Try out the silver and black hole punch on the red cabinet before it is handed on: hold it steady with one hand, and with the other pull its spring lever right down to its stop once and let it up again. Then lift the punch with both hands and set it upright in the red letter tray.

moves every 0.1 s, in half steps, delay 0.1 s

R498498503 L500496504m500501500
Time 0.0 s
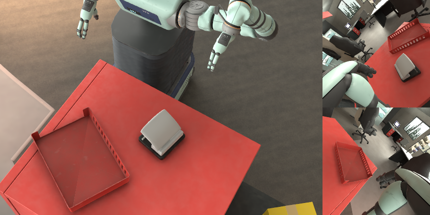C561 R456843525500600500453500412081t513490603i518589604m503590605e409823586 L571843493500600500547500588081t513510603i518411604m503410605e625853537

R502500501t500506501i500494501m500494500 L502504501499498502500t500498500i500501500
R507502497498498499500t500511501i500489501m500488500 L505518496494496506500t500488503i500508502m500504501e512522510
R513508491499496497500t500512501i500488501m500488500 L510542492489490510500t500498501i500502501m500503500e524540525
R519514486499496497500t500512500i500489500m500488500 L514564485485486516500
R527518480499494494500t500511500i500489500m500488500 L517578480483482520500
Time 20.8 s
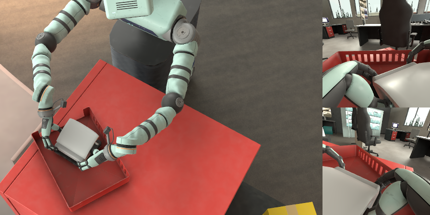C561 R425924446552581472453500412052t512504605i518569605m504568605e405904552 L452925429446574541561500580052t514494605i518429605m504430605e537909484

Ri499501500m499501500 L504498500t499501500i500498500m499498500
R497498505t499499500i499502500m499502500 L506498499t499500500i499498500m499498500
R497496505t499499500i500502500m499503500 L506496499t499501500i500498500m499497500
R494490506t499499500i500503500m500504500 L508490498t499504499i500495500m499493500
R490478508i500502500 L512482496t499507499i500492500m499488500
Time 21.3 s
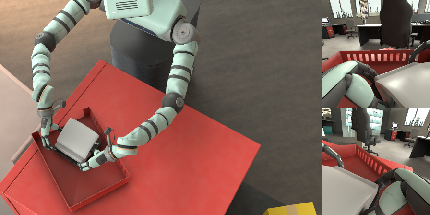C561 R424924446552581472453500412059t512500605i517572605m503571605e404904553 L453924428446574540560500580060t513498604i518425605m503426606e537909484

R485462512t499500501m500502500 L517466492t500505500i500494500m500492500
R481448514t500499500i500503500m500503500 L524450489t500501501i500499500m500499500
R477434516i500505500m500505500 L526438489t500498501m501503500
R478426519t501500499 L528430487t500497500
R478420524t501501499 L529424492i500501500
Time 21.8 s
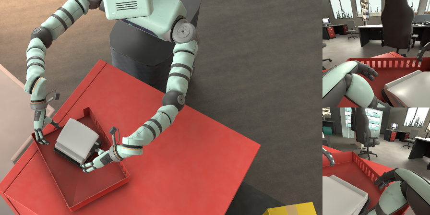C561 R418910449552581472453500412065t511500605i517577605m503577605e400896555 L459911423446574540560500580067t513501605i518421605m503421606e537900483

R482418529 L532422499
R489422536 L534422510
R493428541 L535428520
R497444534 L527446520
R499464523e499492502 L518464516
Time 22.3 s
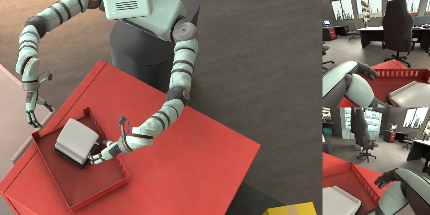C561 R415891458552581472452500412065t512501604i517578605m503578605e396886560 L467893425446574540560500580066t513500604i518422605m504421606e542892482

R500482512 L509482508
hold
L501496506
hold
L501496506
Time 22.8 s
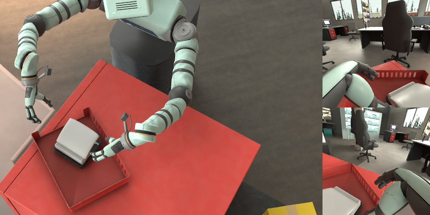C561 R414889459552581472453500412065t512501604i517578605m503578605e395886560 L468891426446574540560500580066t513500604i518422605m504421606e543891482

R500496504
hold
hold
L501498506
hold
hold
